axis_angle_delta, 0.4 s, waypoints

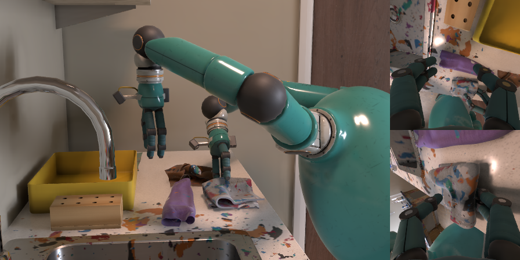R 249 308 47, -50 47 -73, 52 -51 -68, 48, tips 0 -33 146, 12 32 147, -12 32 147. L 295 536 173, 1 0 -100, 83 -56 1, 70, tips 0 44 146, 12 -43 147, -12 -43 147. Base. Camera -451 1310 412, 61 -77 -18, -78 -62 -1

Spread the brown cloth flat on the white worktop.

right position: 1.9 -1.7 1.8; rotation: 0.40 0.75 -0.53 0.1; gripper: 5.0; thumb: 0.0 -0.1 0.0; index: 0.0 0.2 0.0; middle: 0.0 0.2 0.0
left position: 0.0 0.0 0.0; gripper: 7.0; thumb: 0.0 0.0 0.0; index: 0.0 0.0 0.0; middle: 0.0 0.0 0.0
base: 0.0 0.0 0.0
